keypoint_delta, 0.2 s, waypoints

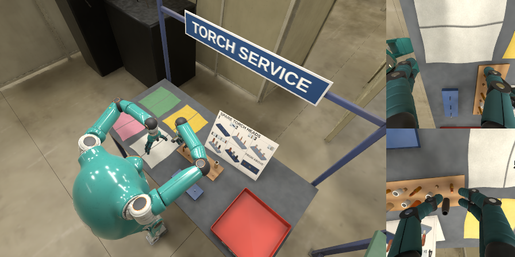R -70 1197 722, -1 100 0, -71 -1 71, 29, tips 0 -24 146, 12 23 147, -12 23 147. L -238 1178 701, -1 100 -2, 77 1 64, 126, tips 0 75 145, 12 -74 147, -12 -74 147. Base. Camera 2166, 0 82 58, 100 0 0

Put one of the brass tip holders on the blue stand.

R498509506504499496497499502t500500500i500500500m500500500 L500500500501501500499501501 B500500500
